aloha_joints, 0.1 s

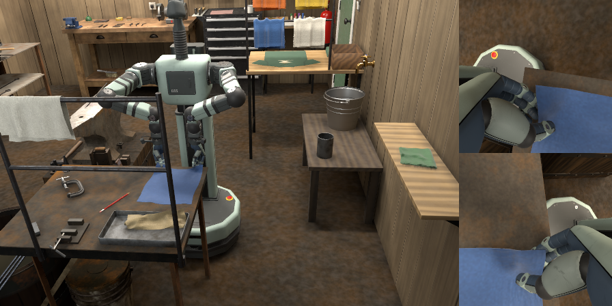R joints 87 22 68 117 70 15 151, 373 -85 750, 53 33 -78, -66 -42 -62, 11, tips 13 27 104, 18 51 105, 3 52 105, -10 52 102. L joints 87 22 67 118 70 15 153, 370 88 749, 53 -31 -78, 66 -42 62, 13, tips 13 -27 104, 17 -52 105, 3 -52 105, -10 -52 102. Torso joints 693. Base. Camera 2023 473 1724, -87 -11 -47, -10 99 -4
[1.525, 0.381, 1.168, 2.064, 1.222, 0.265, 2.666, 0.16, 0.013, -0.027, 0.104, 0.017, -0.052, 0.105, 0.003, -0.052, 0.105, -0.010, -0.052, 0.102, 1.511, 0.389, 1.192, 2.048, 1.229, 0.259, 2.635, 0.14, 0.013, 0.027, 0.104, 0.018, 0.051, 0.105, 0.003, 0.052, 0.105, -0.010, 0.052, 0.102, 0.693, 0.000, 0.000, 0.000]

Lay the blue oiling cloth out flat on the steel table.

[1.523, 0.380, 1.168, 2.107, 1.225, 0.278, 2.717, 0.24, 0.012, -0.023, 0.104, 0.017, -0.054, 0.105, 0.003, -0.055, 0.105, -0.010, -0.056, 0.102, 1.510, 0.386, 1.193, 2.091, 1.237, 0.264, 2.687, 0.21, 0.012, 0.025, 0.104, 0.018, 0.054, 0.105, 0.003, 0.053, 0.105, -0.010, 0.054, 0.102, 0.693, 0.000, 0.000, 0.000]
